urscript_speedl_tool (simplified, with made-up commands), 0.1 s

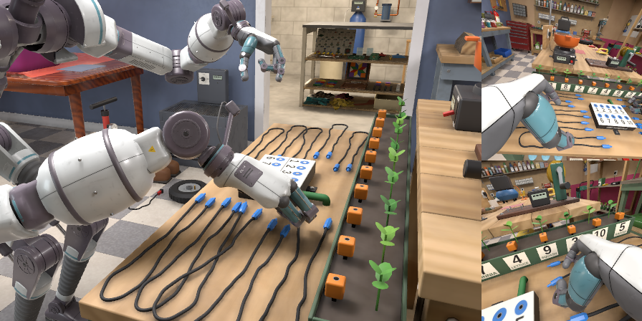R 102 385 706, 52 77 38, 60 -1 -80, 15, tips 24 33 133, 26 84 135, 9 54 93. L 60 214 1206, -7 77 -64, -99 0 11, 50, tips 22 -10 153, 21 -106 155, 9 -54 93. Base. Camera 409, 0 37 93, 100 0 0

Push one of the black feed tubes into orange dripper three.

right: speedl(in_tool([0.029, -0.006, 0.089, 0.05, 0.05, 0.05]), a=5)
right: rq_move(222)
right: set_thumb([0.000, 0.000, 0.000])
right: set_index([0.000, 0.000, 0.000])
right: set_middle([0.000, 0.000, 0.000])
left: speedl(in_tool([0.000, 0.000, 0.000, 0.00, 0.00, 0.00]), a=5)
left: rq_move(148)
left: set_thumb([0.000, 0.000, 0.000])
left: set_index([0.000, 0.000, 0.000])
left: set_middle([0.000, 0.000, 0.000])
set_base([0.000, 0.000, 0.00])
